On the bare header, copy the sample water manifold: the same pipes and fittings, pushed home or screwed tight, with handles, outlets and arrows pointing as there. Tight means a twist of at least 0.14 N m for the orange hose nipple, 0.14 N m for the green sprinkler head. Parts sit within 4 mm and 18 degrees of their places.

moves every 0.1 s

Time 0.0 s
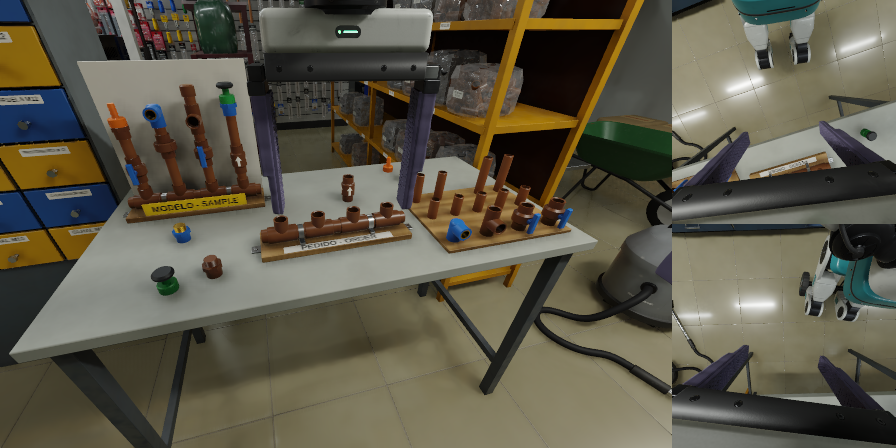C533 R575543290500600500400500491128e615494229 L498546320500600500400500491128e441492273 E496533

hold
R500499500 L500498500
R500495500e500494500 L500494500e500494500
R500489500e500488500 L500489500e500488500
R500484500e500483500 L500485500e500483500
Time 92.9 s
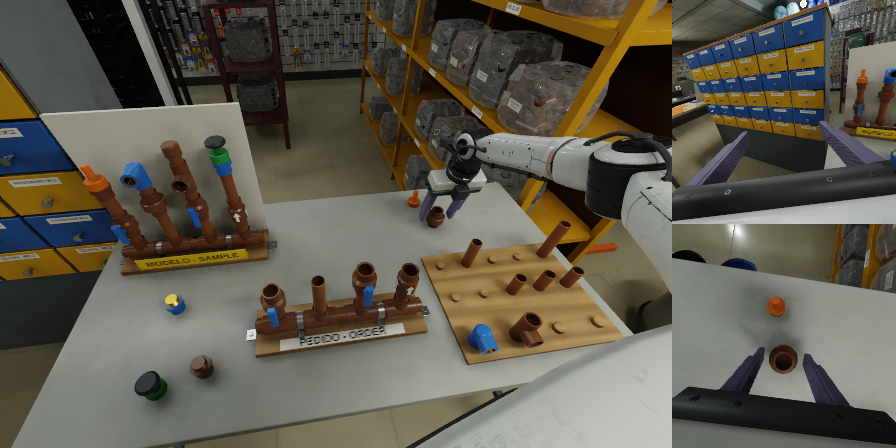C545 R566650401496598520599501516071e584556320 L350596258442521578580500560128e435600148 E476545

R500506500501500500500
R500502500
hold
R500500500500500500460
R500500500500500500460
R500500500500500500460
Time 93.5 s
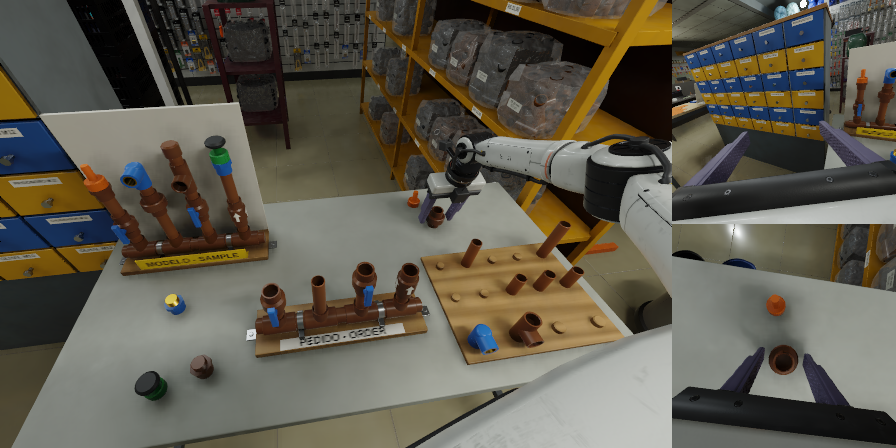C545 R566651402496598521599501516071e584557320 L350596258442521578580500560128e435600149 E476545

hold
R500500500500500500460
R500500500500500500460
R500499500500500500490
R500494501500500500490
R500488501500500500490
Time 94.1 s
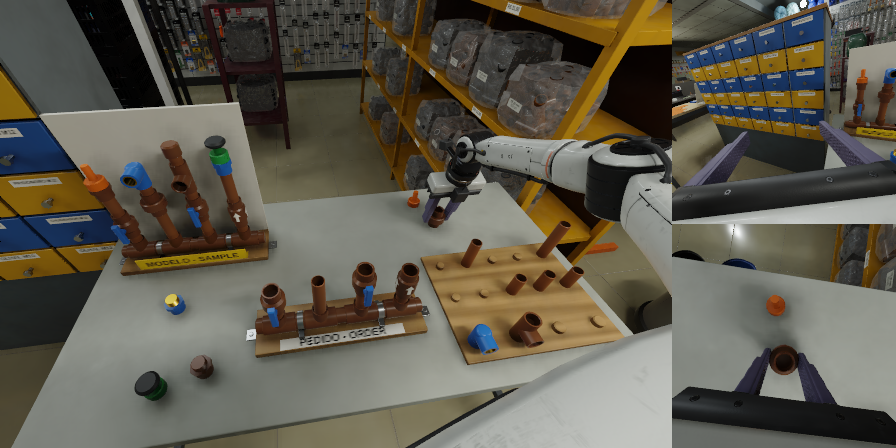C545 R566650402496598521599500516049e584556319 L350596258442521578580500560128e435600148 E476545

R500487500
R500489499
hold
R500498500
hold
R500500500
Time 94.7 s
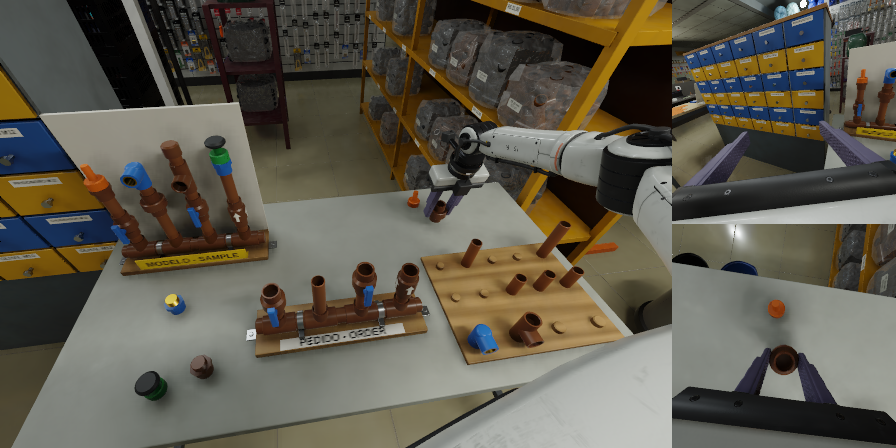C545 R566646402496598521599501516049e586554319 L350596258442521578580500560128e435600149 E476545

R500499500
R498493498
R495484494
R486476485
R477471475
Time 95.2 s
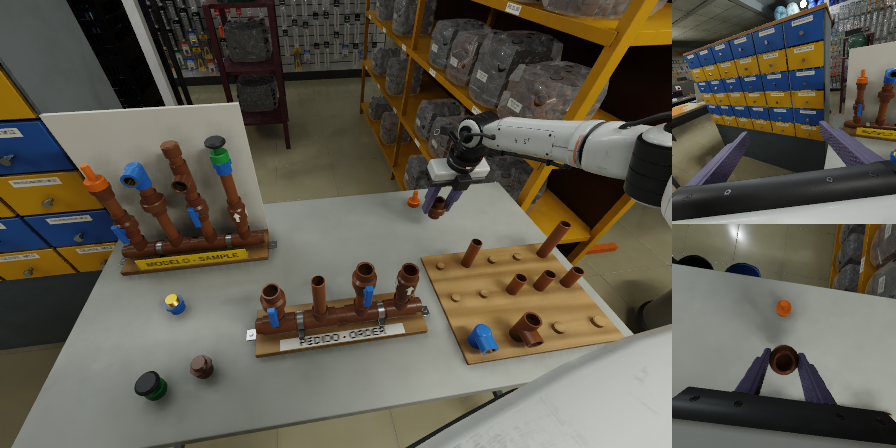C545 R562638397496598522599500516049e591549317 L350596258442521578580500560128e435600148 E476545

R471472468
R468475465
R466477464e510487494
R465478463e505487496 Le501499500
R465479463
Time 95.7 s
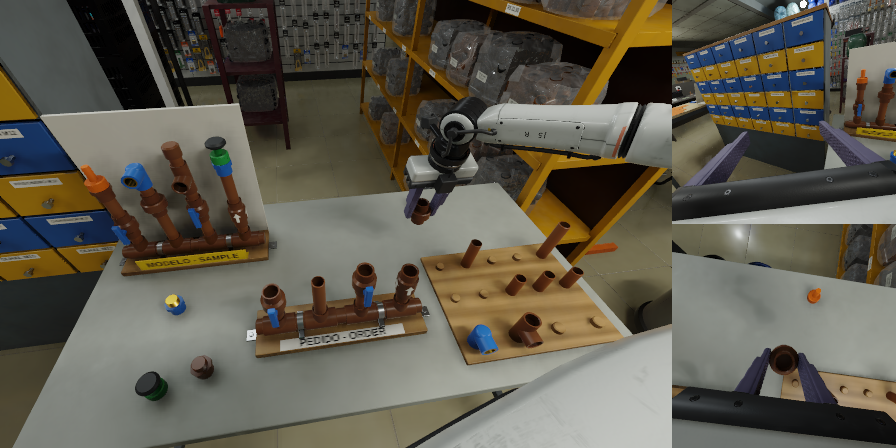C545 R544624377496597522599500516049e599541313 L350597258442521578580500560128e435600149 E476545

R465480463
R465480463
R465479463
R465479463
R465479463e485489509
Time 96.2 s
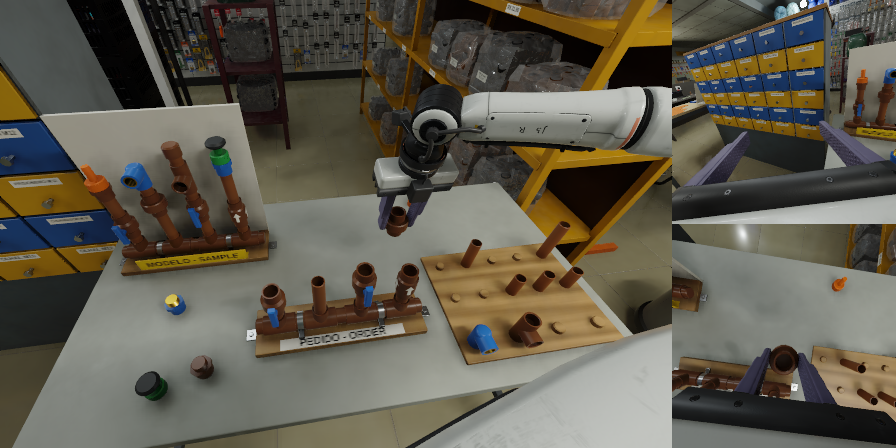C545 R525613356496598522599500516049e598538314 L350597258442521578580500560128e435600149 E476545

R465479463e480488511
R465479463e477489512
R465480463499500500500e475487512
R466480464
R465481463
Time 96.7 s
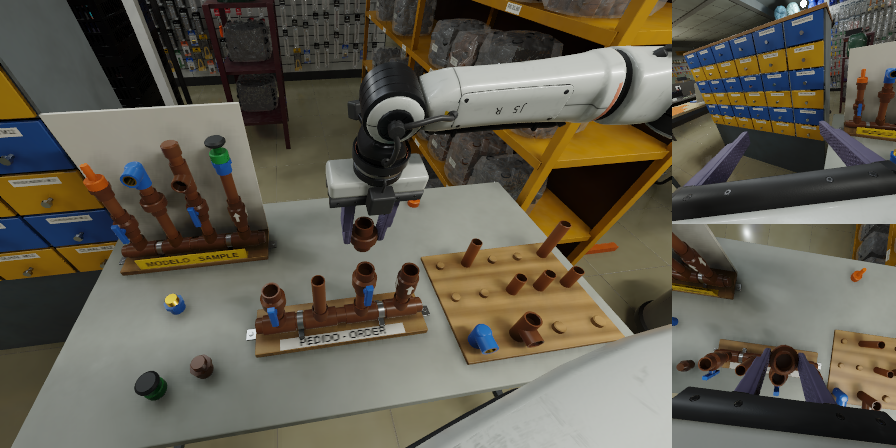C545 R506600335496598521599500516049e585530320 L350596258442521578580500560128e435600149 E476545

R464484462
R465492463
R468499467
R476510475
R486519485e480504504
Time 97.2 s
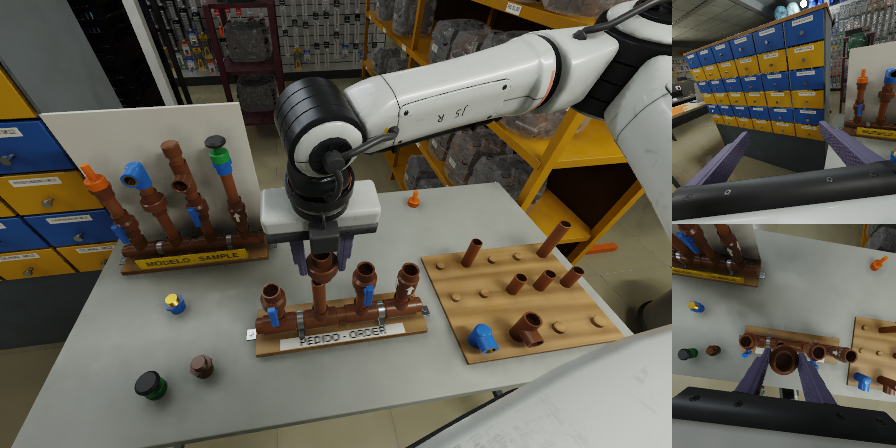C545 R490600318497598521599500516049e565526325 L350596258442521578580500560128e435601149 E476545

R494518493
R498512498
R500506500
hold
hold
R500500500
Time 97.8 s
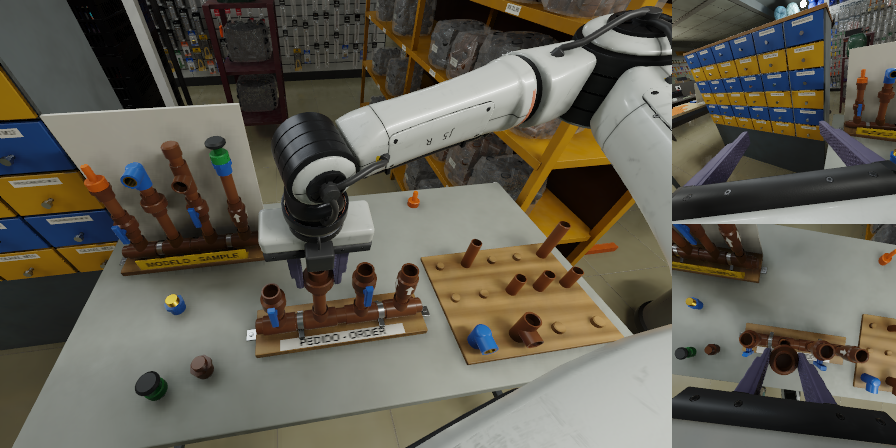C545 R489605317496598521599500516049e562529325 L350596258442521578580500560128e435600149 E476545

hold
hold
R499501507
R498502514
R498506513
R499510508
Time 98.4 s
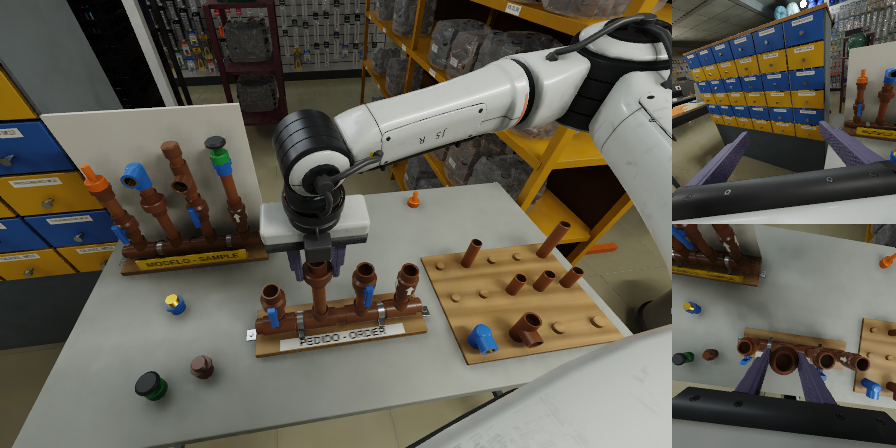C545 R488607321496598521599500516049e563530326 L350596258442521578580500560128e435600149 E476545

R500512504
R500513501
R500513500
R500512500
R500507500
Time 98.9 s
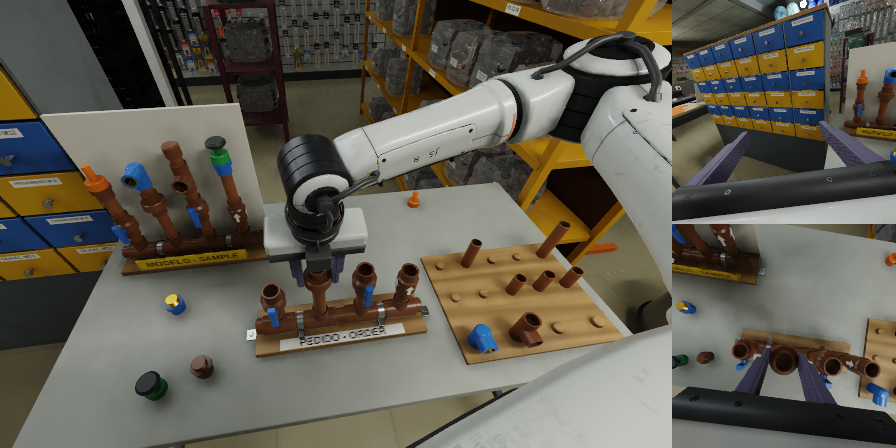C545 R488613322496598521599500516049e562533326 L350596258442521578580500560128e435600149 E476545

hold
R500506500
hold
R501506500500500500510
R501503500
R501501500499500500522
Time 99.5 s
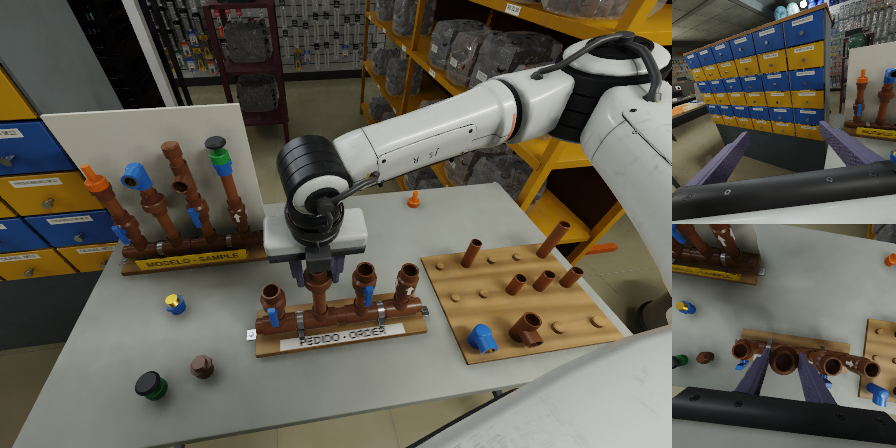C545 R488613322496598521599500516050e562533326 L350597258442521578580500560128e435600149 E476545

R500500500
hold
hold
hold
hold
R500492500
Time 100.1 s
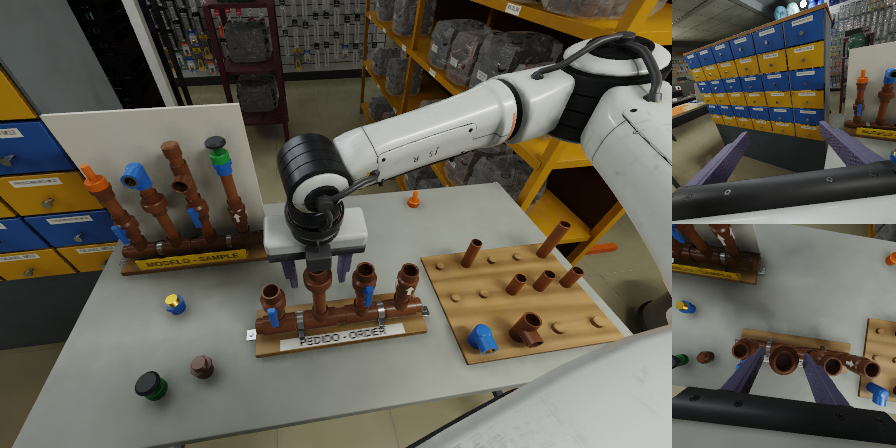C545 R488613322496598521599500516071e562533326 L350596258442521578580500560128e435600149 E476545

R500483500
R500474501
R501469504501499500500e503481496
R504474516503496501500e512485495
R507484530504494502500
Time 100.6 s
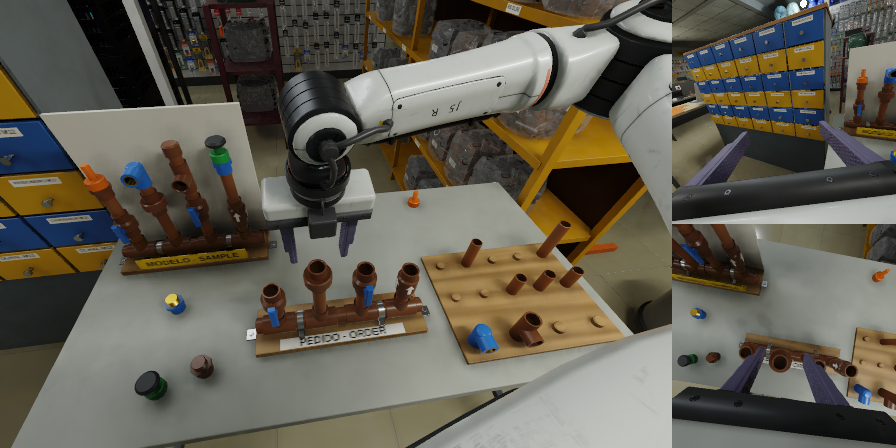C545 R489598327494597524598501520071e566526325 L350596258442521578580500560128e435600149 E476545

R509494543505492503500
R509501552507489504500
R510507554509487505500
R510508554510486506500
R510509553510486506500
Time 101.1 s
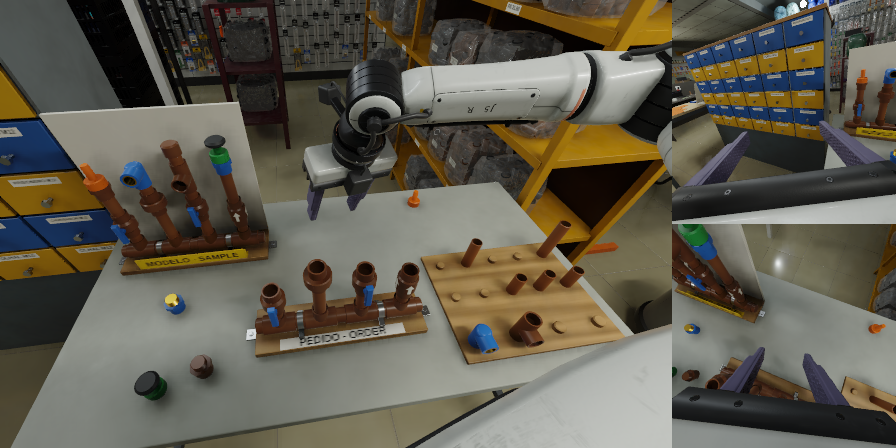C545 R494600356479592534590505543071e581532322 L350596258442521578580500560128e435600149 E476545

R510509553510486506500e522512492
R509508553510485506500e520511492
R509508552510485506500e516512493
R509509552510486506500e509512496
R509509552510486506500
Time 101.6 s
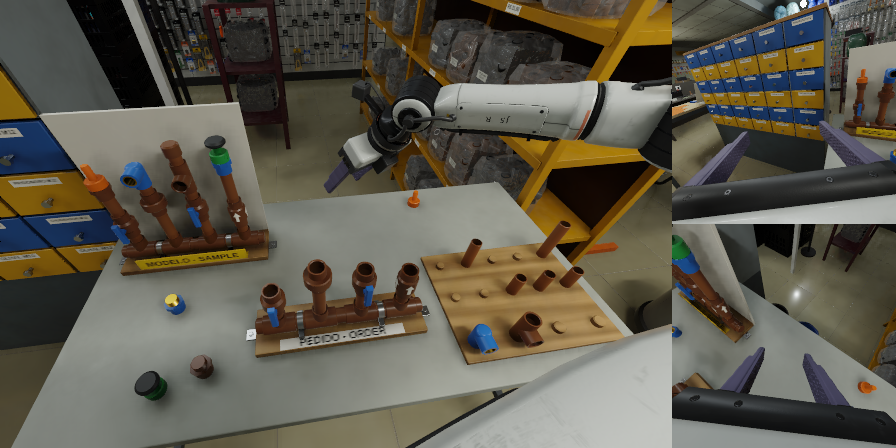C545 R499605385459582540574505567071e590539318 L350596258442521578580500560128e435600149 E476545

R508508553510487506500
R508509552509488506500
R504511546508490505500
R501512538506493504500
R497510525504495502500
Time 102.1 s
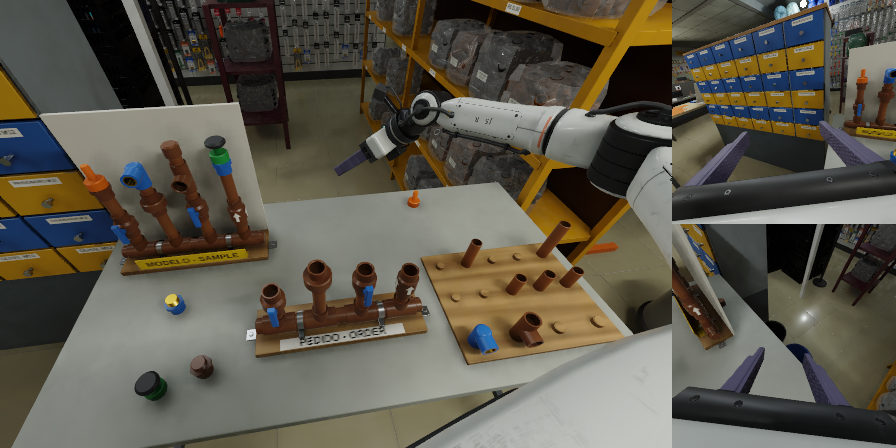C545 R502611410444572541560501580071e583549321 L350596258442521578580500560128e435600149 E476545

R495507513
R495504505501499501500
R498502502501500501500
hold
hold
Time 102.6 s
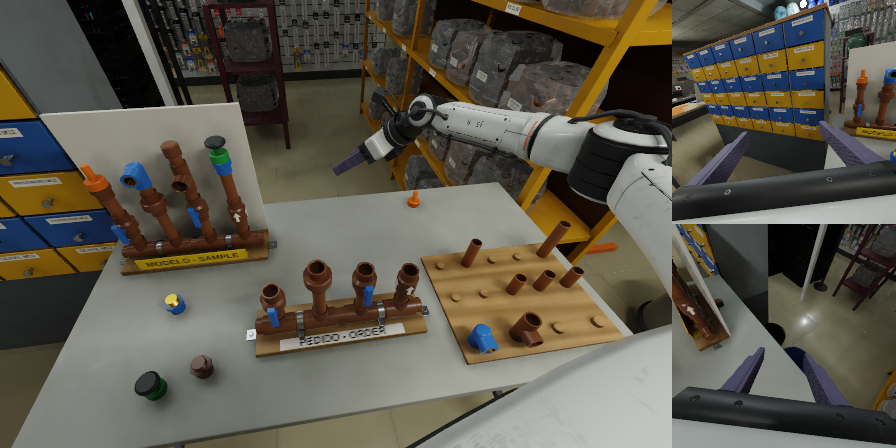C545 R500613412442570542558500581071e579552322 L350596258442521578580500560128e435600149 E476545

R505498496499501499476
R513496491497503498500
R527498483494506497500
R538503476492509496500
R544508473490511494500
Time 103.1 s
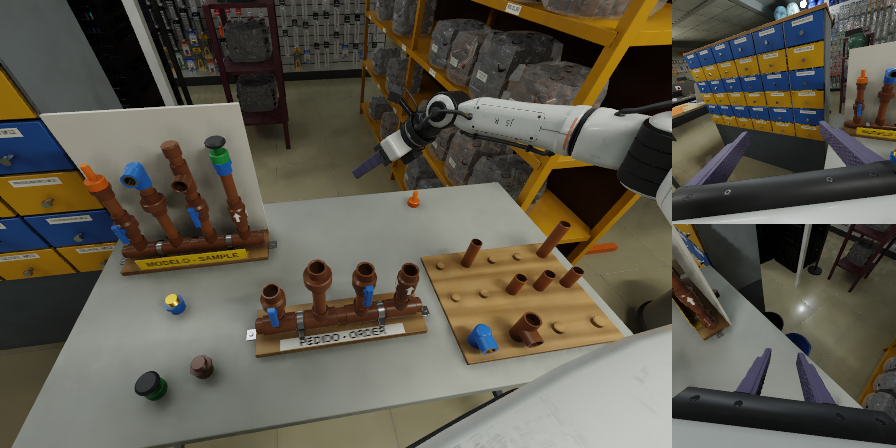C545 R514613404452578540567503574047e589547318 L350596258442521578580500560128e435600149 E476545

R544510472488511493500
R543511472488512493500
R541510473488512493500e518491488
R540509474488512493500e514492491
R539509474488512493500e513495491
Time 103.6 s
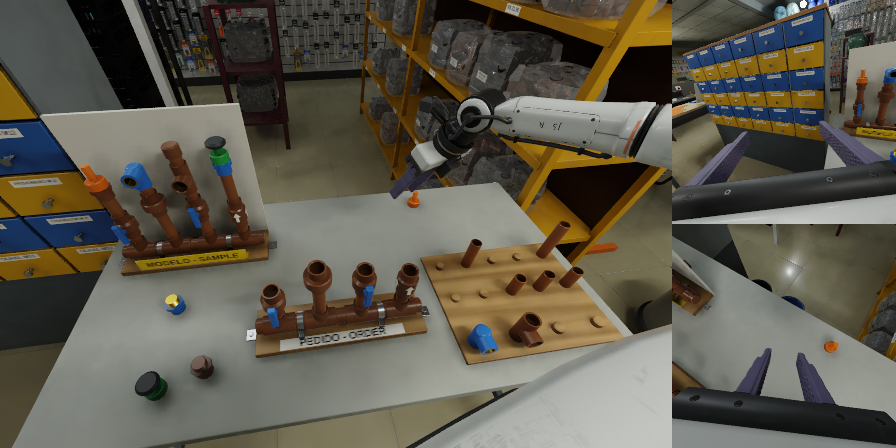C545 R538618389471591531583507555047e602542311 L350596258442521578580500560128e435600149 E476545

R539510474487512493500e512498491
R539509474487512493500e510498492
R539509473488512493500e511498491
R541508473488512493500e511499490
R543509471488512493500e512500489
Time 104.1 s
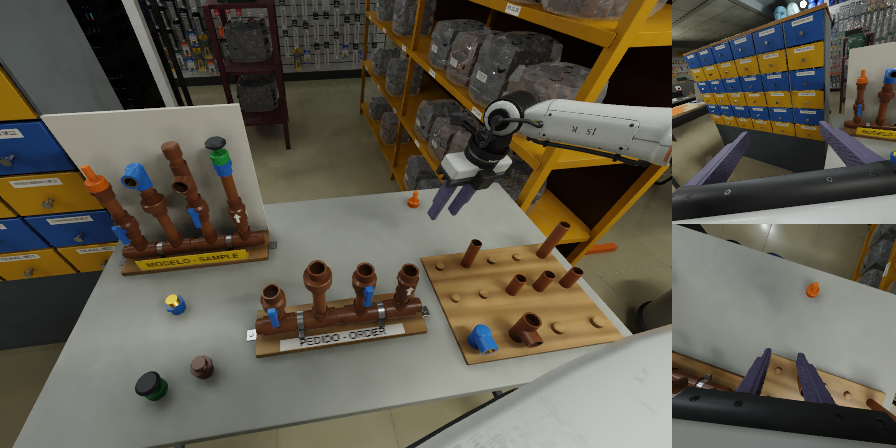C545 R558623376488598516594506534047e609542305 L350597258442521578580500560128e435600149 E476545

R543510470489512493500e512501488
R539511473490510494500e511502489
R533511478492508495500e509502491
R521509486495505497500e504501495
R510508493497502498500
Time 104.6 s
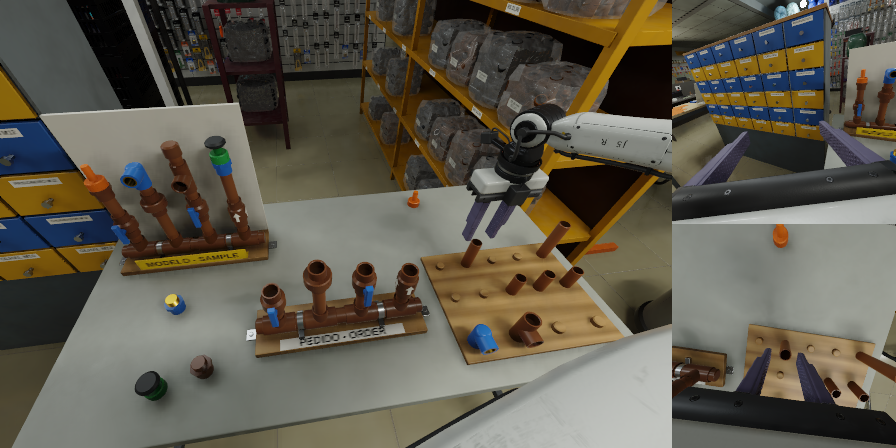C545 R578629363499600501599501517047e614542299 L350596258442521578580500560128e435600149 E476545

R505505497
R501502499
hold
R500501500
hold
R500500500
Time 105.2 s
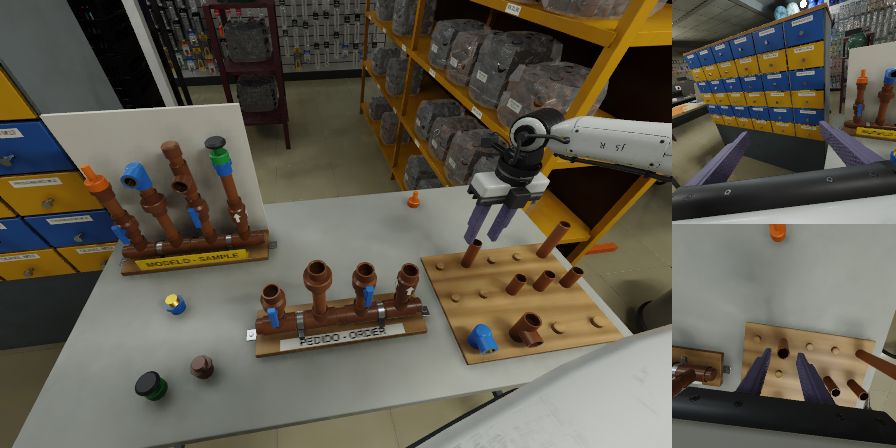C545 R579630362500600500599500516047e614543299 L350596258442521578580500560128e435600149 E476545

R500501500
R500506500
R499513500
R499521500
R500526500
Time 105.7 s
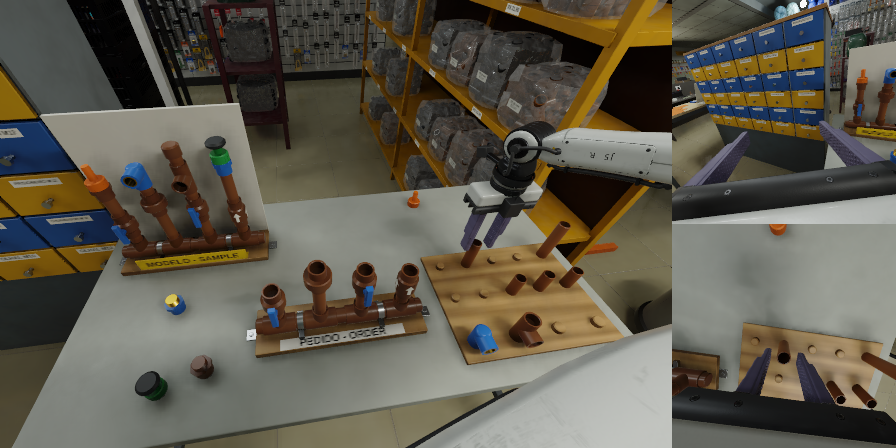C545 R578637362500600500599500516047e613544300 L350596258442521578580500560128e435600149 E476545

R500521500
R500513500
R500506500
hold
hold
R500500500500501500460
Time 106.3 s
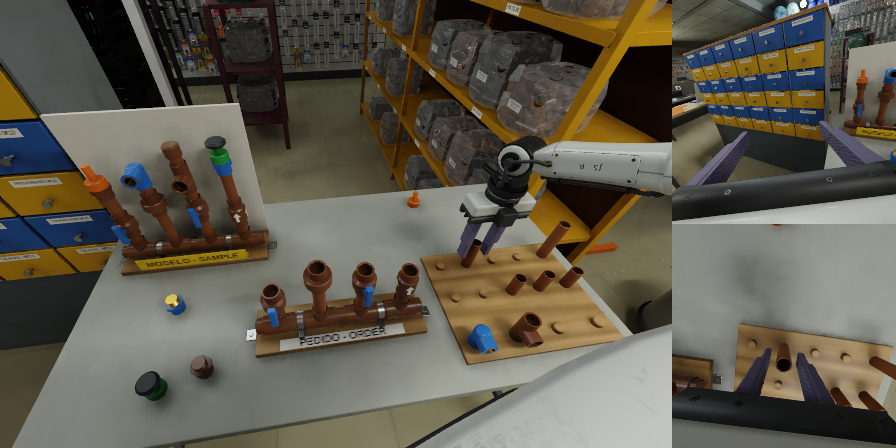C545 R578642362500600500599500516047e612545302 L350596258442521578580500560128e435600149 E476545

R500500500500501500460
R500500500500500500460
hold
hold
R500500500500500500476
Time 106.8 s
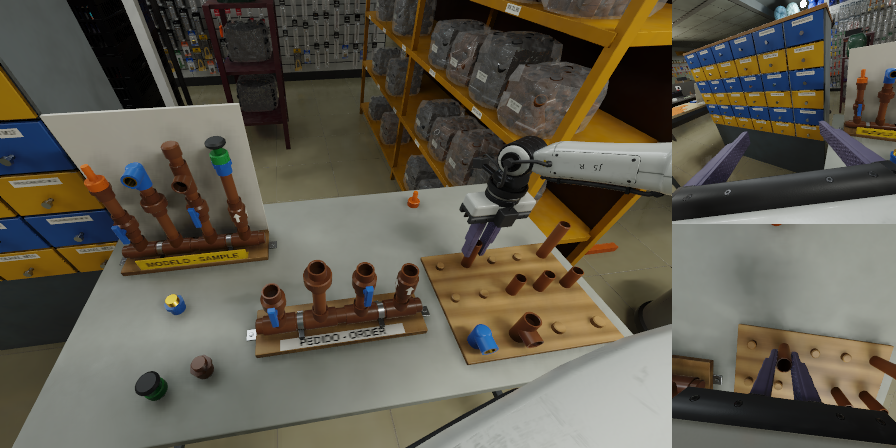C545 R578642362500600500599500516024e612545302 L350596258442521578580500560128e435600149 E476545

R500499500
R500493500
R500486500
R500485500
R501488500
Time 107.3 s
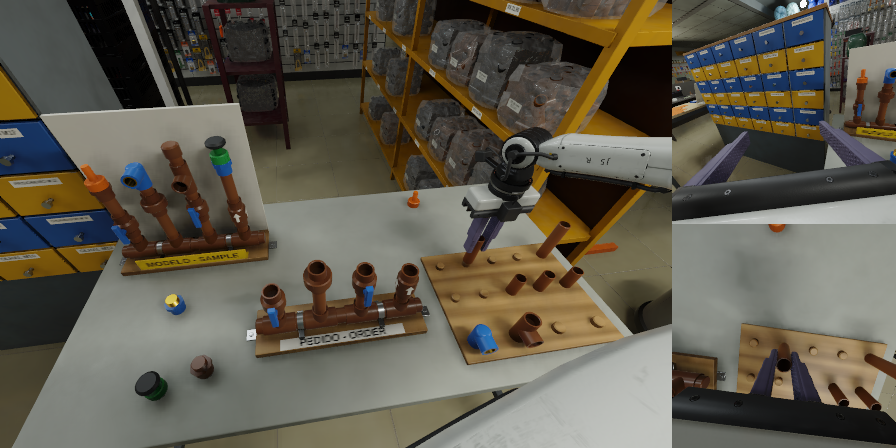C545 R578638362500600500599500516024e613544301 L350596258442521578580500560128e435600149 E476545

R500493500
hold
hold
hold
R499492500
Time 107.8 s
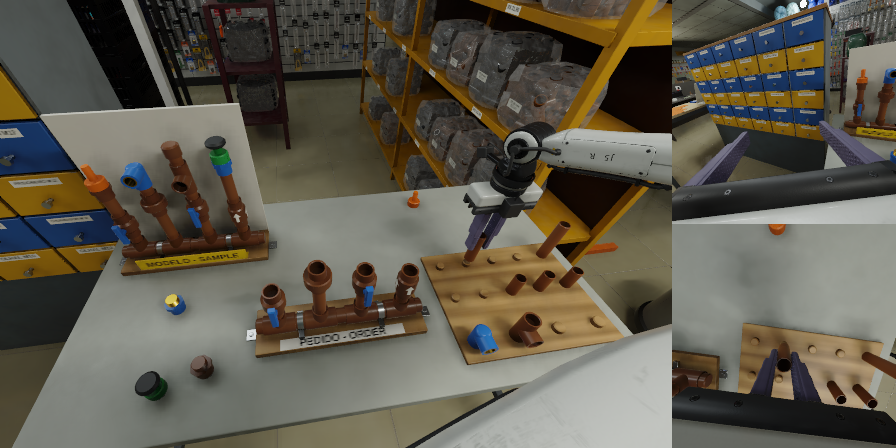C545 R578636362500600500599500516024e613544300 L350596258442521578580500560128e435600149 E476545

R497482499
R490470496
R481461493
R472460489
R464464486
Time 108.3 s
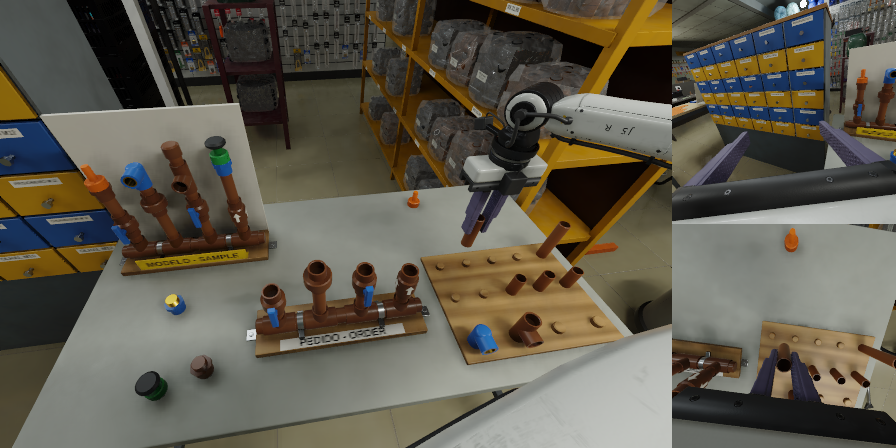C545 R568617358500600501599500516024e614541299 L350596258442521578580500560128e435600149 E476545

R458469484e491491509
R456473483e489489512
R455477482e486491515
R453480481e484491516
R452482482e479490519
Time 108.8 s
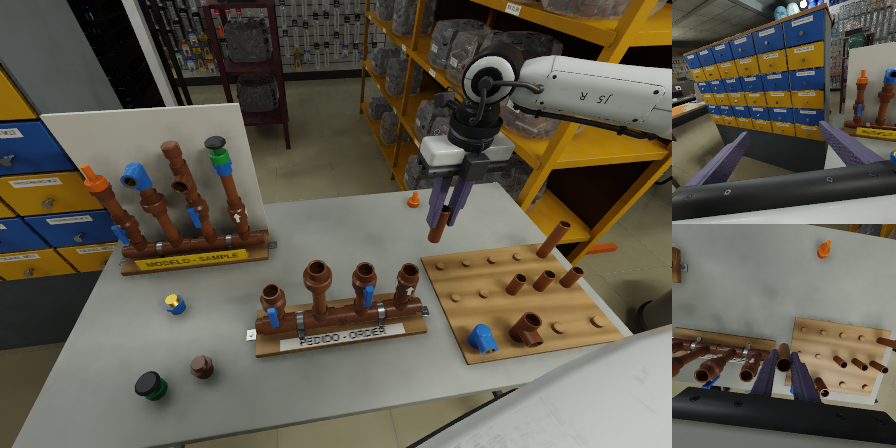C545 R543603348500600501599500516024e607536306 L350596258442521578580500560128e435600149 E476545

R452483482e477489519
R451484481
R451485481
R451485482
R452484482
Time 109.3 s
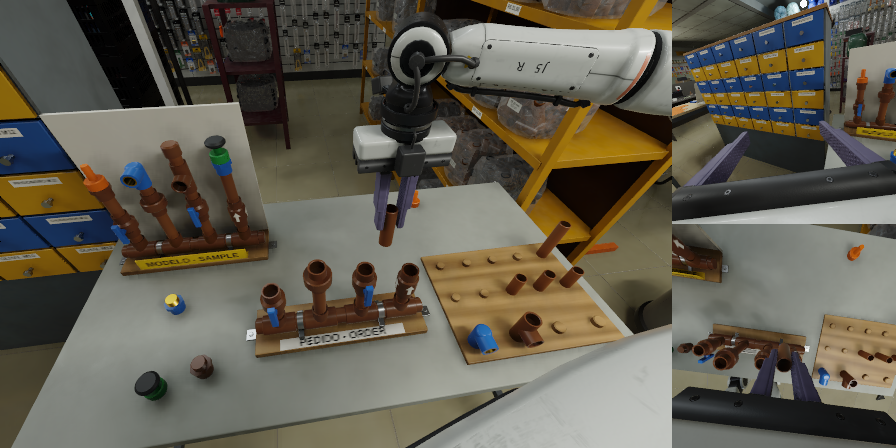C545 R516594337501600500599499516024e590530317 L350596258442521578580500560128e435600149 E476545

R452484481e462486515
R451485481e460486513
R451487482e457488511
R451490481e456489508
R450494481e454490505
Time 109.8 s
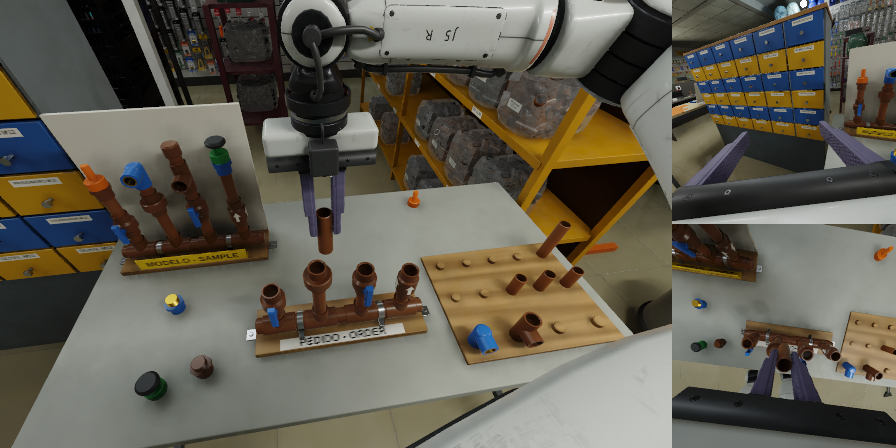C545 R489587326501600500599499516024e566522324 L350596258441521578580500560128e435600149 E476545

R450499481
R453508483
R459518485
R473526490
R486529495
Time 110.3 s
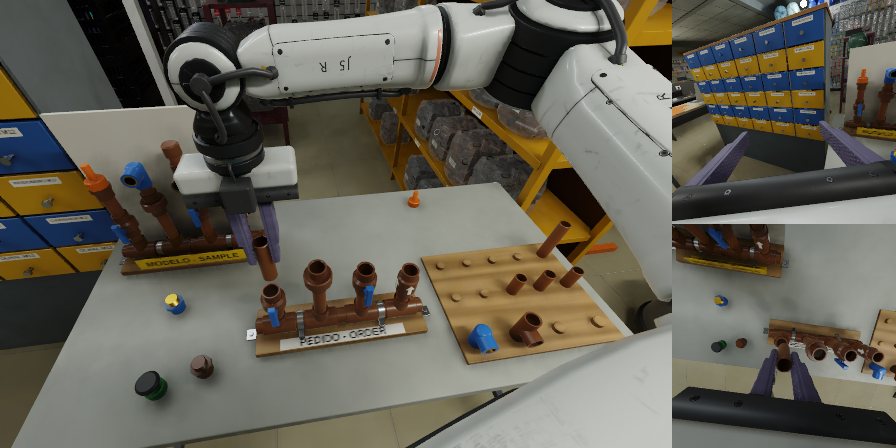C545 R468595318501600500599499516024e543524324 L350596258442521578580500560128e435600149 E476545

R495522498
R499513500
R501506500
R501502500
hold
hold
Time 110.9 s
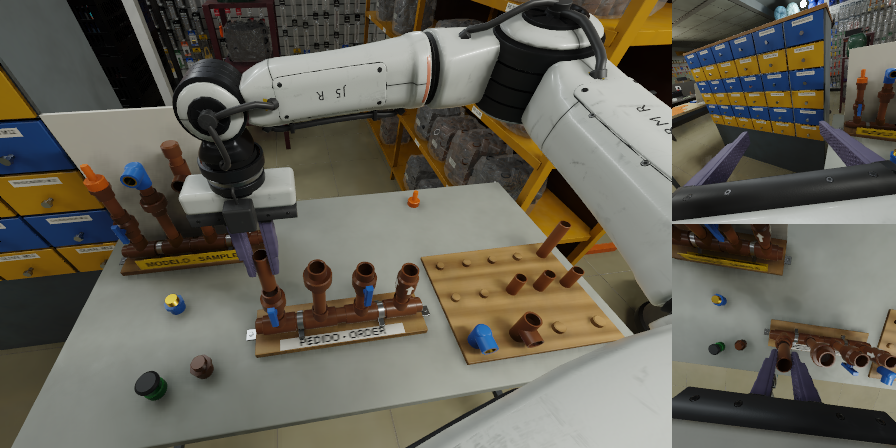C545 R467601318500600500599500516024e542527324 L350596258442521578580500560128e435600149 E476545

R500504500
R500508500
R500510500
R500510500
R500511500
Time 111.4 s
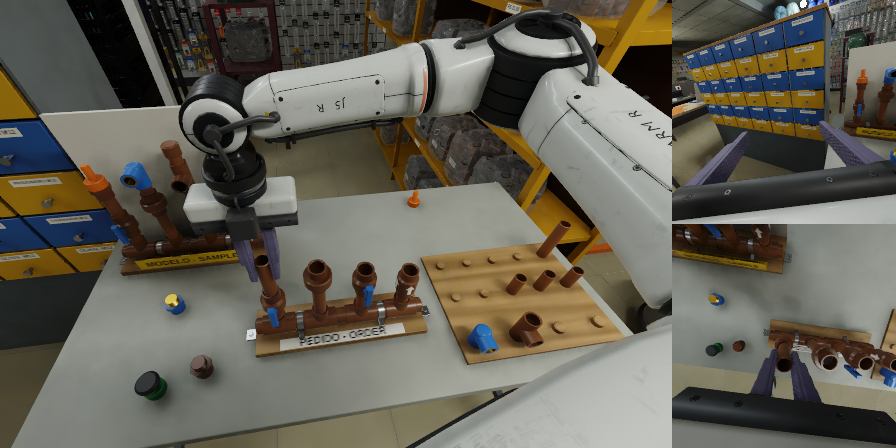C545 R467605318500600500599500516024e542529325 L350596258442521578580500560128e435600149 E476545

R500512500500500501500
R500511500
R500509501
R500506500
hold
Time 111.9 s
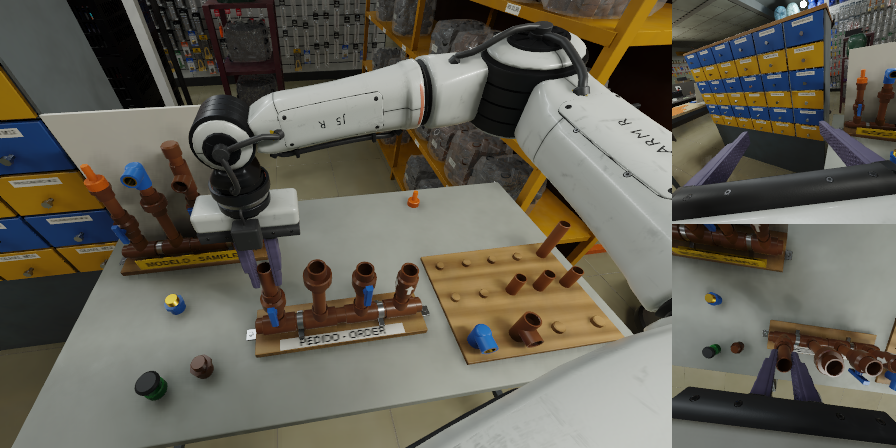C545 R467609318499600500599501516024e542531325 L350596258442521578580500560128e435600149 E476545

hold
R500502500500500500510
R500500500500500500522
hold
hold
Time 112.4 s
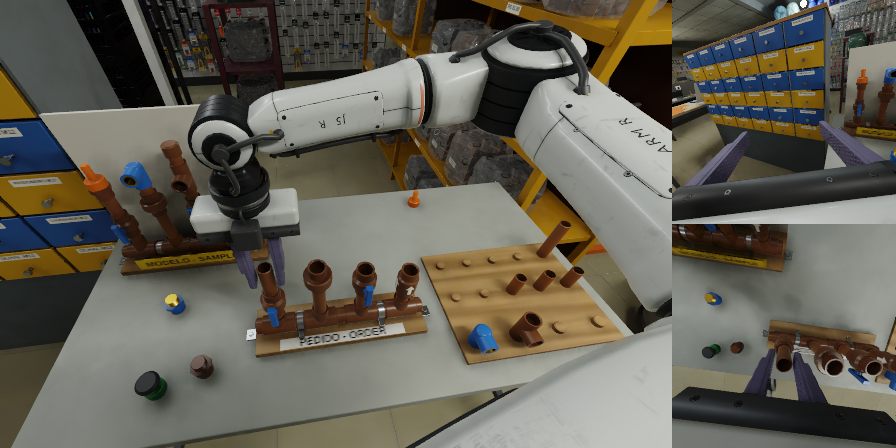C545 R467609318500600500599500516044e542531325 L350596258442521578580500560128e435600149 E476545

hold
R500499500
hold
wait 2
R500492501
R500483501
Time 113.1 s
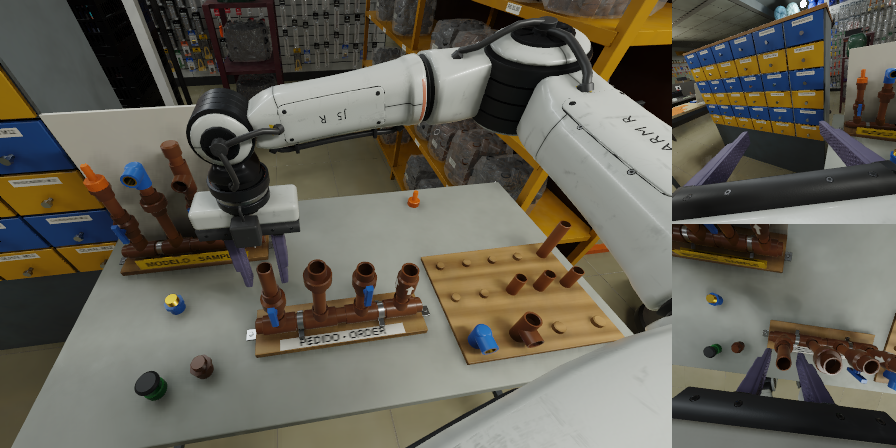C545 R467606318499600500599501516046e542530325 L350596258442521578580500560128e435600149 E476545

R501475500
R504471501
R516476505
R530485509
R542494513
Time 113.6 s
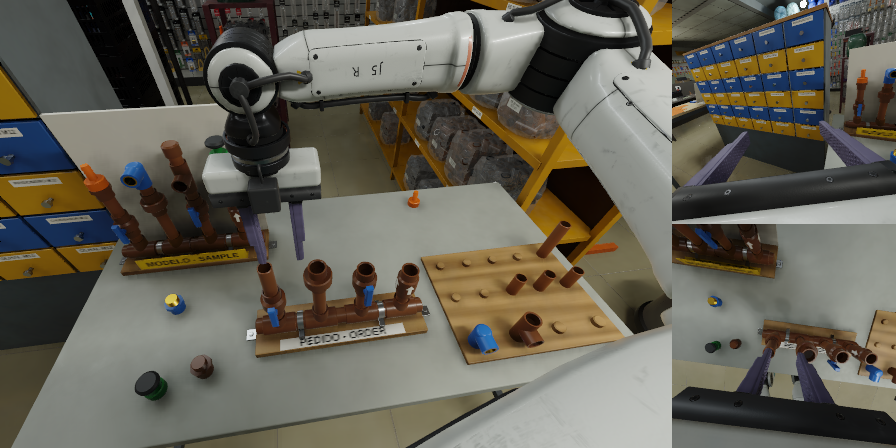C545 R477594321499600500599501516046e550525325 L350596258442521578580500560128e435600149 E476545

R548501515e547499498
R550506515
R550508515
R551509516
R551509515
